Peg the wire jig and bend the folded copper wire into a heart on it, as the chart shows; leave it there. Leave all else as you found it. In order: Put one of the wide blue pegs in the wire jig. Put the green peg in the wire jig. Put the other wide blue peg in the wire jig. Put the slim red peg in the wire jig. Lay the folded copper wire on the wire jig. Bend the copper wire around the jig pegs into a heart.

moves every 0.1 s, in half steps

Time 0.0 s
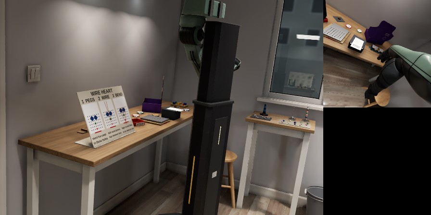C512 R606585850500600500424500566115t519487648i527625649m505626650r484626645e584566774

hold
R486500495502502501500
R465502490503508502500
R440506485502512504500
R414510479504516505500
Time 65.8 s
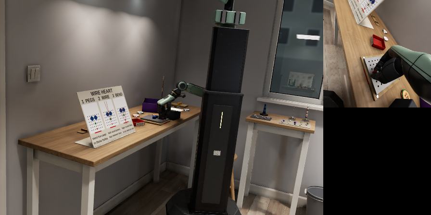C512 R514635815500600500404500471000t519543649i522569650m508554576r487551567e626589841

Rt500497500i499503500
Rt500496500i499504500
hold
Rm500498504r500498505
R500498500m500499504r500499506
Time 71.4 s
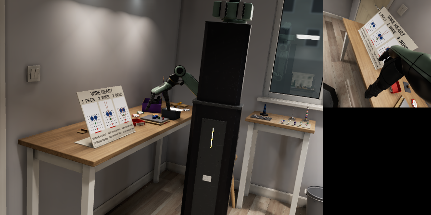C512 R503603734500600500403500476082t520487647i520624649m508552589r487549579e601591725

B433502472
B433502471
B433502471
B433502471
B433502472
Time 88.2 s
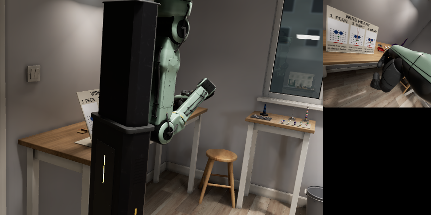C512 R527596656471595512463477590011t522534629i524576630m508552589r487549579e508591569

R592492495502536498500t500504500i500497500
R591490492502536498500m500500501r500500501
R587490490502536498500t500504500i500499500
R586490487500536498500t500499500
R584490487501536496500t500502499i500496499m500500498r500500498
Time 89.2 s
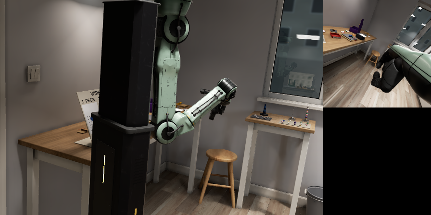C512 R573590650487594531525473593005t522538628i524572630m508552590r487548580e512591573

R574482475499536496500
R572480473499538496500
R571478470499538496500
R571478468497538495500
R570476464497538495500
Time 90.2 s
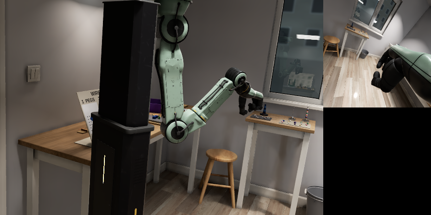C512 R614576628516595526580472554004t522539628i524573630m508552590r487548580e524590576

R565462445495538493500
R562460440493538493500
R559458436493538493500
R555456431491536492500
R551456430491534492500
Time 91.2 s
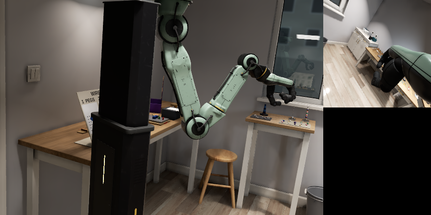C512 R640557597534594504594466508004t522539628i524573630m508552590r487548580e544584579

R500498500498502500500
R500500500
hold
hold
E490499
E468496
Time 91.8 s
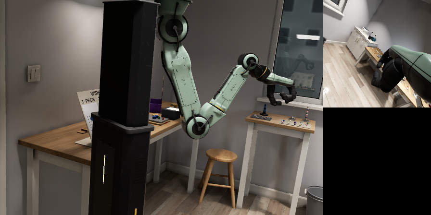C512 R640557597534594503594466508004t522539628i524573630m508552590r487548580e545584579

E437492
E405489
E378486
E360484
E353483
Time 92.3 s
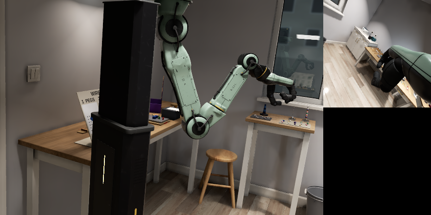C512 R640557597534594502594466508004t522539628i524573630m508552590r487548580e545584579

E357484
E372486
E396488
E429492
hold
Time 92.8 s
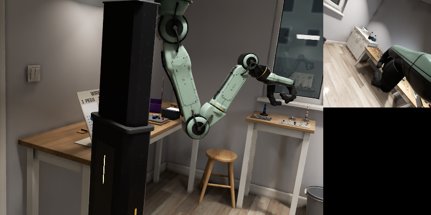C512 R640557597534594502594466508004t522539628i524573630m508552590r487548580e545584579

hold
hold
hold
hold
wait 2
B497500501
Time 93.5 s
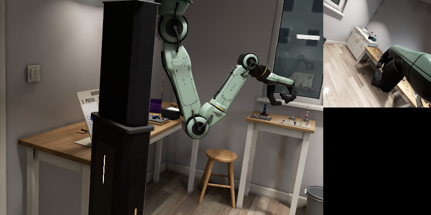C512 R640557597534594502594466508004t522539628i524573630m508552590r487548580e545584579

B487500506
B473500513
B462499519
B455499522
B453499521
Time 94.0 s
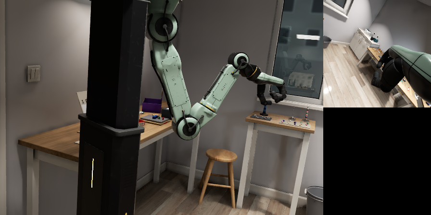C512 R626557594534594504593466513004t522539628i524573630m508552590r487548580e532584571

B458499519
B469499515
B483500508
B493500501
B496500498
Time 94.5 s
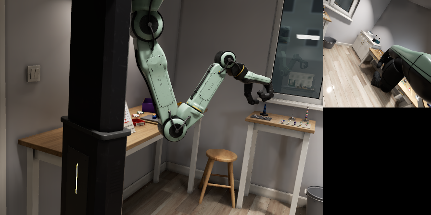C512 R614557590534594506592465517004t522539628i524573630m508552590r487548580e520584563

B492500497
B486500496
B481500494
B477500492
B473500491
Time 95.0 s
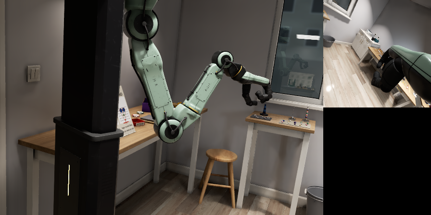C512 R609557582534594505593466515004t522539628i524573630m508552590r487548580e515584556

B469500490
B464500488
B460500487
B457501486
B453501484
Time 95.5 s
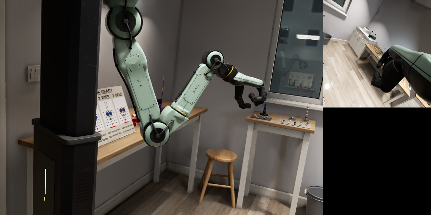C512 R597557561534594504593466511004t522539628i524573630m508552590r487548580e502584540

B450501485
B447501485
B444501483
B442501482
B440501482
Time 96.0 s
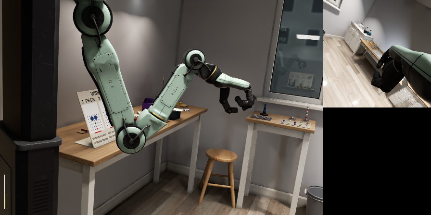C512 R577557532534594501594466505004t522539628i524573630m508552590r487548580e480584517

B438501481
B436501480
R498500499 B435501480
B434501480
B434501479
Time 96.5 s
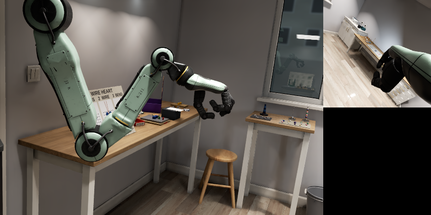C512 R550557499534594499594466498004t522539628i524573630m508552590r487548580e453584491

B434501479
B435501479
B435501479
B436502480
B437501480
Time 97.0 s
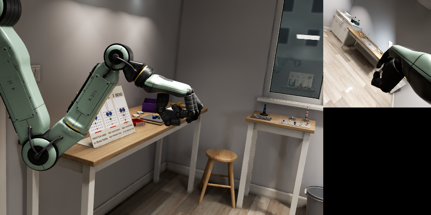C512 R521557468534594496593466490004t522539628i524573630m508552590r487548580e424584468

B439501483
R501500503 B441501482
B443501482
B445501483
B448501484
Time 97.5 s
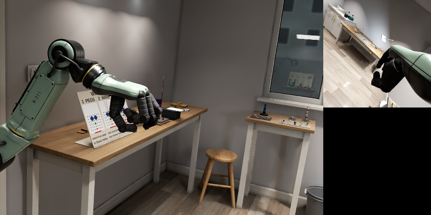C512 R493557442534594494592466484004t522539628i524573630m508552590r487548580e396584449

B451501485
B455501486
B458501487
B462501489
B466501491
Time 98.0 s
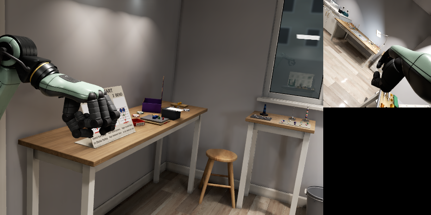C512 R470557423533594492591466478004t522539628i524573630m508552590r487548580e374584436

B470501492
B475501493
B479500495
B484500497
B488500496
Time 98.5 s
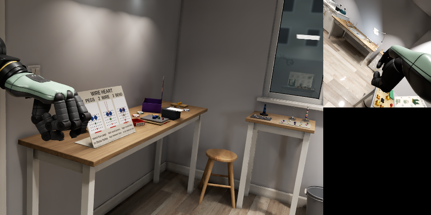C512 R458557415533594491591466476004t522539628i524573630m508552590r487548580e361584429

B493500496
hold
hold
hold
hold
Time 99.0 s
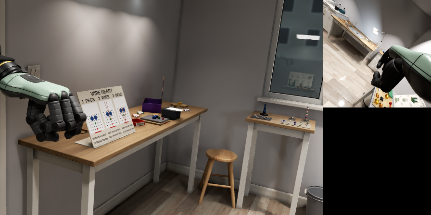C512 R456558413533594491591466476004t522539628i524573630m508552590r487548580e360584428

hold
hold
B501500502
B505500508
B509500515
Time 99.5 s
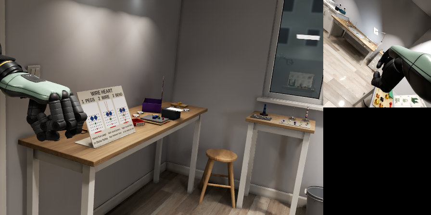C512 R457557415533594491591466477004t522539628i524573630m508552590r487548580e361584429

B514500522
B518500530
B522501536
R501500504 B526501542
B530501547
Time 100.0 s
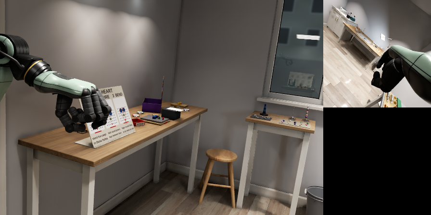C512 R467557438534594495593466488004t522539628i524573630m508552590r487548580e370584440

B533501552
B535502557
B537502561
R499500502 B539502563
B540503565
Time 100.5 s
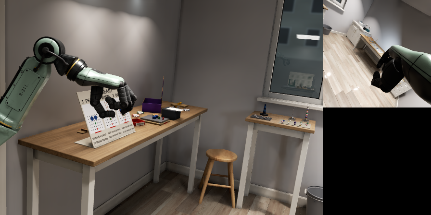C512 R478557483534594503594466509004t522539628i524573630m508552590r487548580e382584463

B541503567
B541503565
R499500502 B540503564
B539503563
B538502561
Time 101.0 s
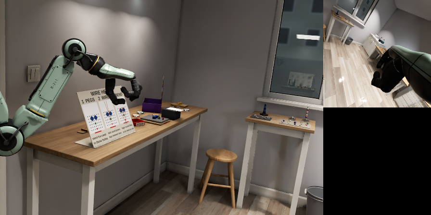C512 R478558536532594511588466533004t522539628i524573630m508552590r487548580e390584492

B536502557
B534502555
B531502550
B528502544
B524501538
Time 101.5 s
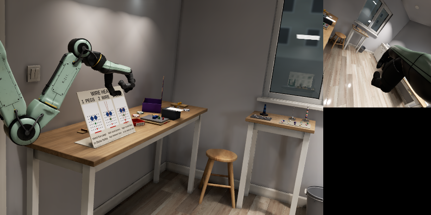C512 R468558577529594518580466550004t522539628i524573630m508552590r487548580e391584516

R499498496 B520501531
B515501526
B511501520
B507501512
R501498497 B504501506
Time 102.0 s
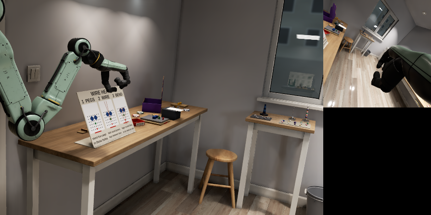C512 R461557594528594520575466556004t522539628i524573630m508552590r487548580e390584527

B506501506
R501500497 B515501511
B526501516
B536501519
B544501523
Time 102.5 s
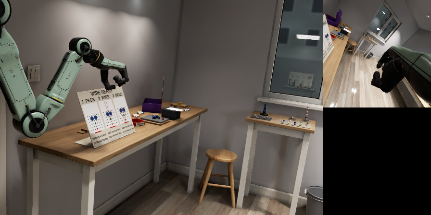C512 R458557605527594522572465560004t522539628i524573630m508552590r487548580e390584539

R501502506 B550501527
B554502531
B557502534
R496500501 B557502533
B556502533
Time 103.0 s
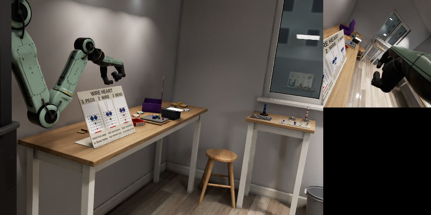C512 R447557651523594525563466569004t522539628i524573630m508552590r487548580e390584572

B553501531
B547501527
B540501524
B532500519
R501498496 B522500512
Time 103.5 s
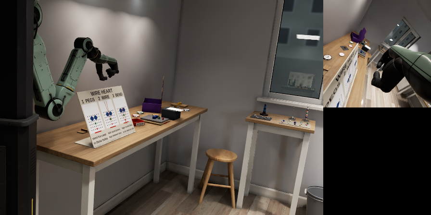C512 R434558683521594527556466576004t522539628i524573630m508552590r487548580e386584598

R503498495 B512500507
hold
hold
hold
hold
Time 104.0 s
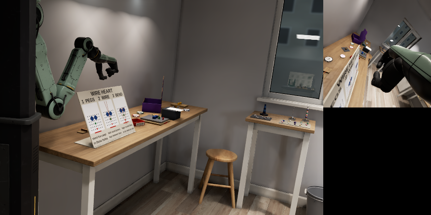C512 R434557686520594528555466576004t522539628i524573630m508552590r487548580e385584601

hold
hold
hold
hold
R481500508500494502500
